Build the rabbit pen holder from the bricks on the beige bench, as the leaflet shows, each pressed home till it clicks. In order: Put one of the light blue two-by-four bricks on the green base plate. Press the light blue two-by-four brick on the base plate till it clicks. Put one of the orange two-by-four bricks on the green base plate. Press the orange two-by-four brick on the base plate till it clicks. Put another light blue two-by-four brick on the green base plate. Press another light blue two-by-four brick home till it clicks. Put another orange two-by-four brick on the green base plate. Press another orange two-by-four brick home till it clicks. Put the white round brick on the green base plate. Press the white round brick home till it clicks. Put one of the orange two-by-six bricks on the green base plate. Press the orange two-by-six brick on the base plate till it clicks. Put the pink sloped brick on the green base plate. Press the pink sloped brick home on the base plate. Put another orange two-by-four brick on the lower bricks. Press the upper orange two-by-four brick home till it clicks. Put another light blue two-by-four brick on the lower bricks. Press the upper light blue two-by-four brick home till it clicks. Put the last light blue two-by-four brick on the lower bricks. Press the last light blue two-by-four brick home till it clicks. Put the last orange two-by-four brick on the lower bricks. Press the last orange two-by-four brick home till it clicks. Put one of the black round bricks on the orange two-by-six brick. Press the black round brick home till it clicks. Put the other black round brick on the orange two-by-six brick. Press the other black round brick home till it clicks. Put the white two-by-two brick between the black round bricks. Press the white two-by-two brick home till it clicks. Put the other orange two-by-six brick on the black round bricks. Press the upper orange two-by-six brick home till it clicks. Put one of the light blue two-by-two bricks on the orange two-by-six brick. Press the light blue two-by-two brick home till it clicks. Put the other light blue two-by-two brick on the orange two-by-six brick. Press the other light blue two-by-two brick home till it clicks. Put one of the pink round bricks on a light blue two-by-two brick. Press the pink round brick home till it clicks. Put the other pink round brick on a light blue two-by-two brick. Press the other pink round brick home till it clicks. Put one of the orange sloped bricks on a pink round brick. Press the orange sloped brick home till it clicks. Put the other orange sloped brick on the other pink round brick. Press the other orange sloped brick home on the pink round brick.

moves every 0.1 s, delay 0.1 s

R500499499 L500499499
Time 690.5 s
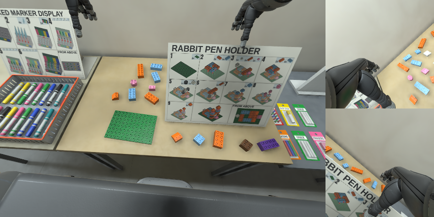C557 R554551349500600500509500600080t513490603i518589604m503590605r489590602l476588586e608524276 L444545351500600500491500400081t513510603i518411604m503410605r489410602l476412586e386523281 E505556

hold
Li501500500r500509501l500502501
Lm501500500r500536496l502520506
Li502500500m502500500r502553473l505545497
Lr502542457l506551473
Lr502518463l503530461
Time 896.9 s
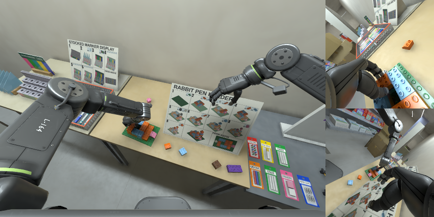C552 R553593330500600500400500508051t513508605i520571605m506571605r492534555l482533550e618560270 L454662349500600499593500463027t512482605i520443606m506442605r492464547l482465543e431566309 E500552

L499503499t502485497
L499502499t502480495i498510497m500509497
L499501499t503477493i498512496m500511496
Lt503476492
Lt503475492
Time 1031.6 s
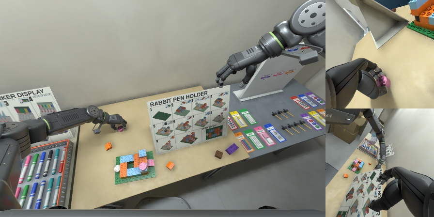C552 R552570330500600500400500507051t513508605i520571605m506571605r492534555l482533550e617546273 L435670347500600500408500462023t513479604i520443605m503443605r492466552l483467547e394581285 E500552

L501492497t501482495i498510497m501510497r500500498l500500498
L503479495500501500500t501486496i499508498m501508498r500500498
L509466489500502500500t500488497i499507498m501507498r500500498l500500498
R500499498 L518460478500504500500t500490498i499506499m501506498r500499498l500499498
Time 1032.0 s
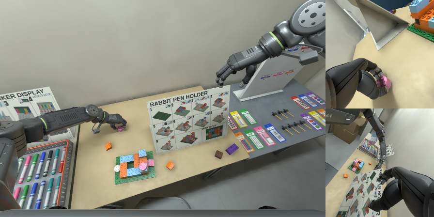C552 R552570330500600500400500507051t513508605i520571605m506571605r492534555l482533550e617546273 L436666346499600500407499462025t513481604i520443605m505443605r492466550l482467545e393579285 E500552

L528461468500505499500
L534464460500506499500t502484496i498508498m500508497e485469495
L538468457500507499500t503478493i498510497m499510496r500499499l500499500
L539470455500507499500
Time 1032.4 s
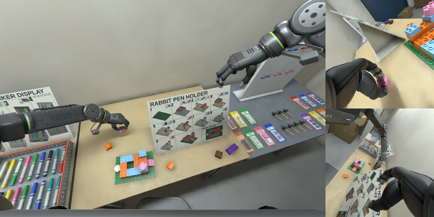C552 R552570330500600500400500507051t513508605i520571605m506571605r492534555l482533550e617546273 L445654337499600501406500467025t512481604i520443605m505443605r492465548l482466543e387569282 E500552

L539471455499507499500t503476492i499512496m500511496
L540471455499507499500t503475492i499513496m500513496r499499499
L540471454499507500500
L540472454499507500500t502476492m500512495
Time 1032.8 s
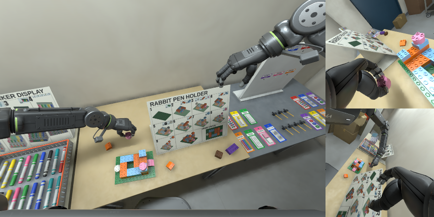C552 R552569330500600500400500507051t513508605i520571605m506571605r492534555l482533550e617546273 L457645323500600501403500475024t513480604i521443605m505443606r491464547l482465543e384561282 E500552

L540476455499507500500t502480494i498510497m500510496
L538483456499506499500t501484496i498508498m500508497
L531494464500505499500t501487497i498507498m500507498
L520505476t501488498i498506499m500506498e508509508
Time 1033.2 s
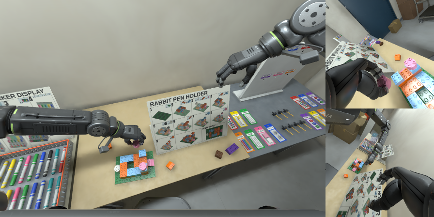C552 R552569330500600500400500507051t513508605i520571605m506571605r492534555l482533550e617546273 L470637309500600500402500482025t513481604i521443605m505443606r491464547l482465543e385558284 E500552

L510511488t501489498m500505498
L504511494t502485496i499507498m500507497
hold
L500503499t502484496
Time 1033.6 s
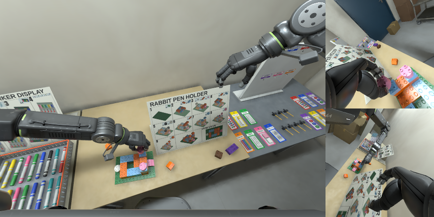C552 R552570330500600500400500507051t513508605i520571605m506571605r492534555l482533550e617546273 L474641304500600500401500484025t513481604i520443605m506443605r491464547l482465543e387561286 E500552

Lt502479494i498510497m499509497
Lt502475492i498512497m499512496
Lt502474491i498513496m499512495
hold
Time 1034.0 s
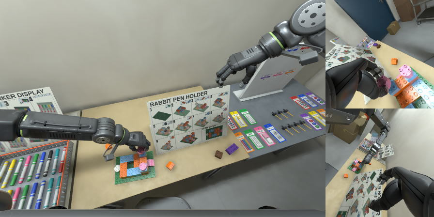C552 R552570330500600500400500507051t513508605i520571605m506571605r492534555l482533550e617546273 L474641304500600500401500484025t513480604i520443605m505443605r491464547l482465543e387561286 E500552

L500501499t502477493m500511496
L500507499500499501500t502479493i498511496
L500514499501497501500t501481495i498510497m500509497
L500516500t501484496i499508498m500507498
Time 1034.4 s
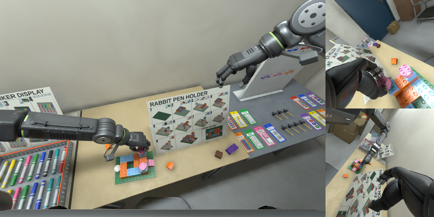C552 R552570330500600500400500507051t513508605i520571605m506571605r492534555l482533550e617546273 L474642305500600500401500483025t513481604i520443605m505443605r491464547l482465543e388562286 E500552

L500515499500498501500t501486497
L500510499t501487497i499507498m500506498
hold
L500504499t501483496i499508498m500508497
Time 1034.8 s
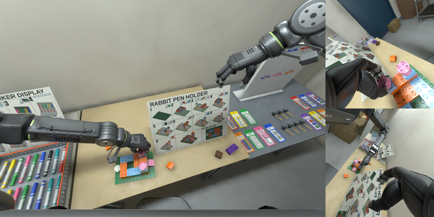C552 R552570330500600500400500507051t513508605i520571605m506571605r492534555l482533550e617546273 L474647305499600501402499481025t513481604i520443605m505443606r491464547l482465543e389566286 E500552

L500504499t501479494i499510497m500510496
L500504499t502477493i498511497
hold
Lm500510496
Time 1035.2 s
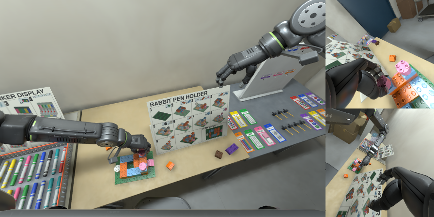C552 R552570330500600500400500507051t513508605i520571605m506571605r492534555l482533550e617546273 L474648305499600500402499481025t513481604i520443605m505443605r491464547l482465543e389567286 E500552

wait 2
Lt501489498i499506499m500505499
L499499499t500499500i500500501m500500501
Lt500501500i500499500m500499500
Lt500501500i500499500m500499500
L500498499t500502499i500498499m500498499
L500495499t500502500i500497500m500497500
L500488499t500504500i500495500m500493500r500502502l500500501
L498483498t500502500i500497500m500496500r501502503l500502504
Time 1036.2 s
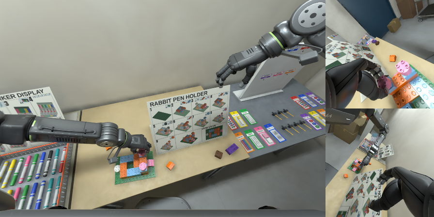C552 R552570330500600500400500507051t513508605i520571605m506571605r492534555l482533550e617546273 L474648305499600501402499481031t513484604i520440605m505440605r491464547l482465543e389566286 E500552

L490484496499501503500t500506500i500493500m500493500r500501505l500501503
L482488496499502505500t500507500i500492500m500493500
L478494495498502506500r500500502l501501503
L480498496498502505500r500500502
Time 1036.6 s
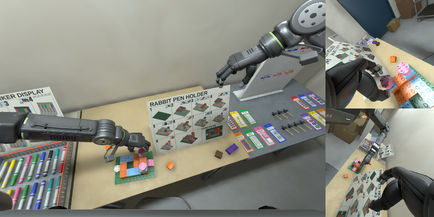C552 R552570330500600500400500507051t513508605i520571605m506571605r492534555l482533550e617546273 L471643304496600500402496482045t513490604i520432606m505432606r491466552l481466546e387562285 E500552

L487502497498501504500
L493505498r500500502l500500501
L497507499l500500501
L499508499
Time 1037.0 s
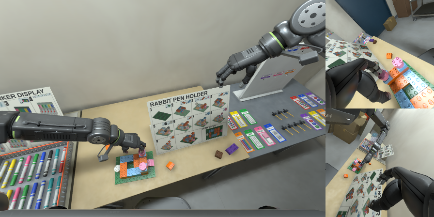C552 R552570330500600500400500507051t513508605i520571605m506571605r492534555l482533550e617546273 L466643303491600498402491483051t513493604i520429605m505429606r492466554l482467549e385560283 E500552

L500510499r500500501
L500511498
L499511498m501499500
L499511499e503503504
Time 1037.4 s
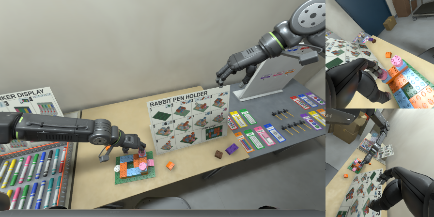C552 R552570330500600500400500507051t513508605i520571605m506571605r492534555l482533550e617546273 L466646304491600498402491483050t513493604i520430605m505430605r492466555l482468550e386561284 E500552

L498510499500500501500i500498500e503502504
Lm501497501
Li500496500m501496502
Lm501495502
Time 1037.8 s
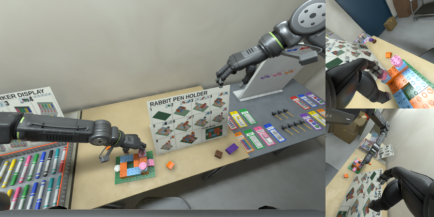C552 R552570330500600500400500507051t513508605i520571605m506571605r492534555l482533550e617547274 L466646304493600499402493483049t513493604i520431605m505431604r492466555l482468550e386561285 E500552

hold
Li500495501m501494503
L498507499
L497504498i500495501m501494503
L497502498i500494500m501493502
L497500498i500495500m501493502
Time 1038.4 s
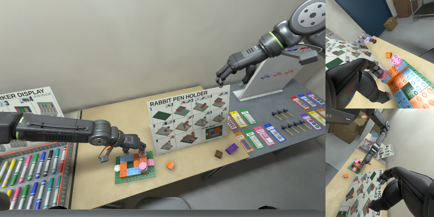C552 R552570330500600500400500507051t513508605i520571605m506571605r492534555l482533550e617546274 L466646304493600499402493483050t513493604i520430605m505430605r492466555l482468550e386561284 E500552

L498497499
L499495499m501495502
L500490499
L500485498i500502500m501498500
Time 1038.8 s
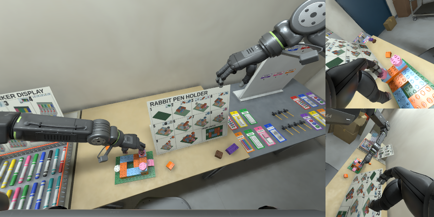C552 R552569330500600500400500507051t513508605i520571605m506571605r492534555l482533550e617546273 L465645303492600499402492483054t513493604i520426605m506426606r492466555l482468550e385560283 E500552

L507482497500498500500i500503500m500502499
L518483496500493499500i500503500m499504498
L532493493500487499500m499504499
L545506491501481498500
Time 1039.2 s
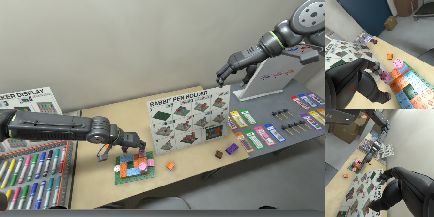C552 R552569330500600500400500507051t513508605i520571605m506571605r492534555l482533550e617546273 L467640303491600498402491481053t513493604i520428605m506426606r492466555l482468550e385559283 E500552

L555518490502476497500
L560525489502472496500
L562528489503470495500e548570510
L561530489503469495500
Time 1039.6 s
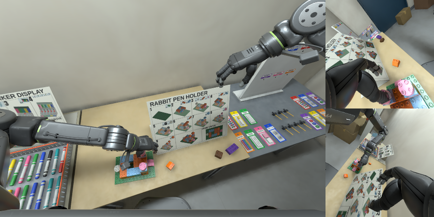C552 R552569330500600500400500507051t513508605i520571605m506571605r492534555l482533550e617546273 L483644300493600497409493459052t513493604i520429605m505429605r492466555l482468550e394574289 E500552

L558533489504471496500
L552536489504473496500
L540536491503479497500
L525532493502486498500
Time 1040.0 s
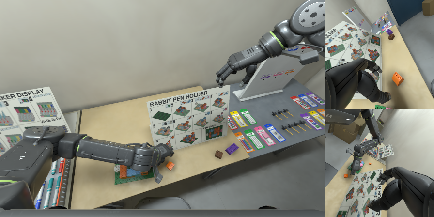C552 R552570330500600500400500507051t513508605i520571605m506571605r492534555l482533550e617546273 L502655297498600498427497431052t513493604i520429605m505429605r492466555l482468550e411596289 E500552

L511524496e517517492
hold
hold
L499502499501500500500
